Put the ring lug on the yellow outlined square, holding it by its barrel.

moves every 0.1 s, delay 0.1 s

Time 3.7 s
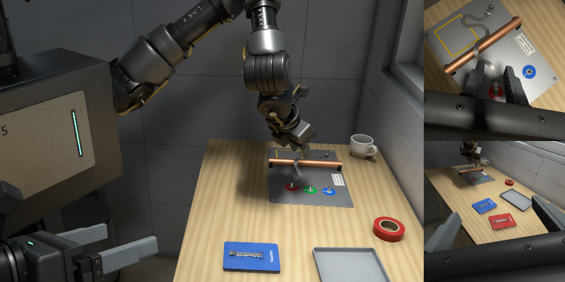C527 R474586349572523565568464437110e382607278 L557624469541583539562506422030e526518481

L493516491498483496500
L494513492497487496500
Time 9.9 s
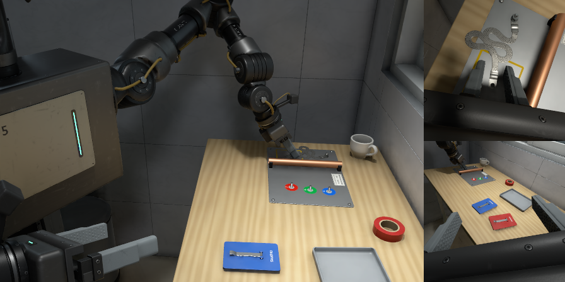C527 R474586349572523565569464437110e382607278 L561641501557582506511500401030e502544541

L498481500
L493468499
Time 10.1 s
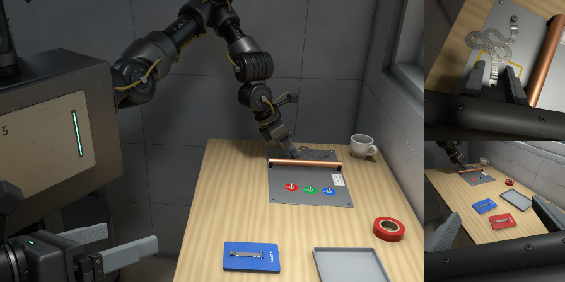C527 R474586349572523565569464437110e382607278 L561640501557582506511500401030e501543541

L488459498
L481455498
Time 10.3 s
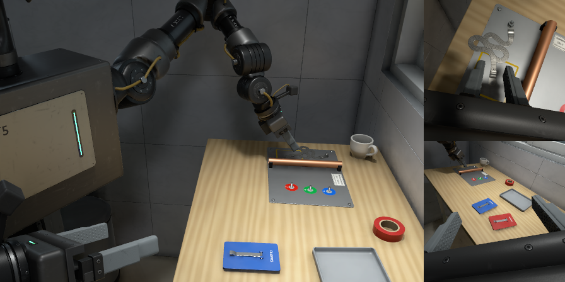C527 R474586349572523565569464437110e382607278 L559633501557582506511500401030e499539541

L477454498
L476461497
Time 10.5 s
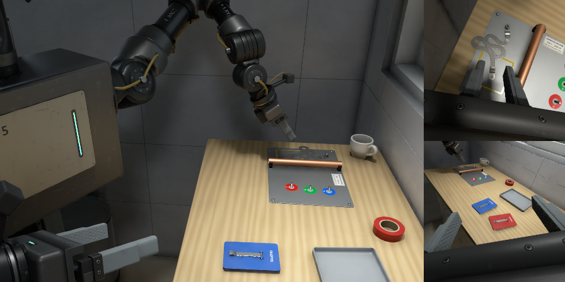C527 R474586349572523565569464437110e382607278 L557627501557582506511500401030e493531540

L479470498
L487483499
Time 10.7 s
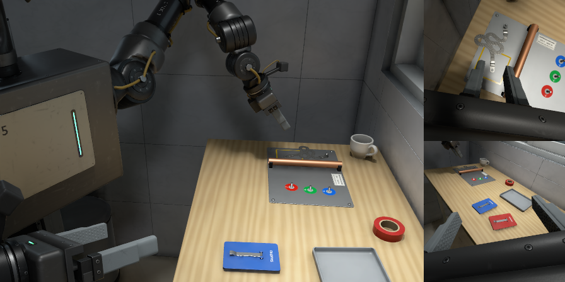C527 R474586349572523565569464437110e382607278 L552618500557582506511500401030e487524538

L495493500
hold
